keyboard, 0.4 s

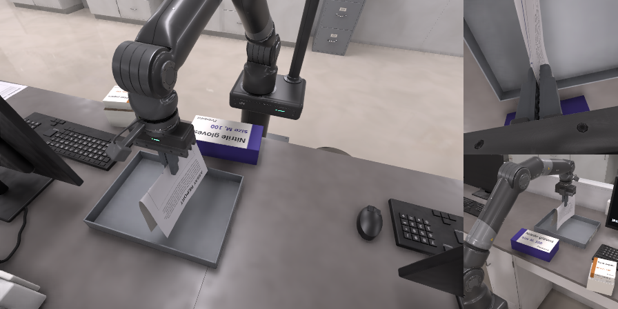R -119 385 314, 0 100 0, -96 0 28, 2. Camera 557, 2 73 68, 100 -3 0

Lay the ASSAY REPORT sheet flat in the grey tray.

> a16 f49 w6 z4
